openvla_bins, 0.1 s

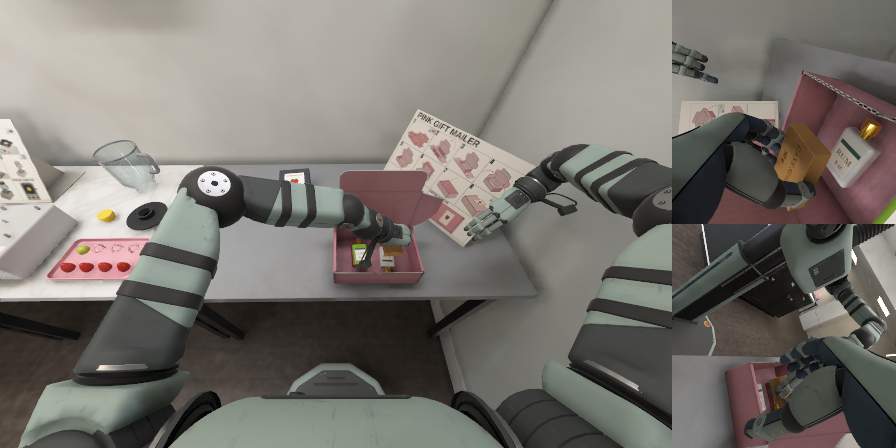R 368 15 567, -31 57 76, -77 32 -55, 69, tips 12 -1 105, 18 80 105, 3 80 105, -11 81 102. L 162 54 650, 0 24 97, -100 0 0, 45, tips 12 -11 104, 17 -68 105, 3 -68 106, -11 -64 103. Base. Head 0 52. Camera 1453, 0 -61 -79

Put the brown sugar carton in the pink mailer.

128 128 128 128 128 128 219 128 128 128 128 128 128 128 128 128 128 128 128 128 136 140 128 128 128 94 128 128 128 128 128 128 128 128 128 128 128 128 128 128 128 128 128
